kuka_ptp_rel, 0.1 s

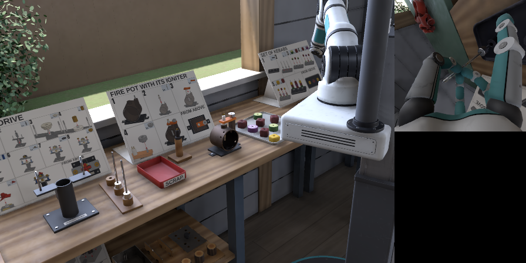R joints 63 60 66 -69 41 -6, 282 -777 147, -33 -70 -64, 94 -22 -25, 2, tips 0 -9 132, 94 -31 143, 7 6 133, -6 7 133, -93 -31 143. Torso joints 731. Base. Camera -269 1125 665, 58 -71 -40, -79 -61 -7

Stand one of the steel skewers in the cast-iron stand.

PTP_REL {A1 0.08, A2 0.40, A3 -0.19, A4 -0.26, A5 -0.13, A6 0.28}
GRIP(0.0)
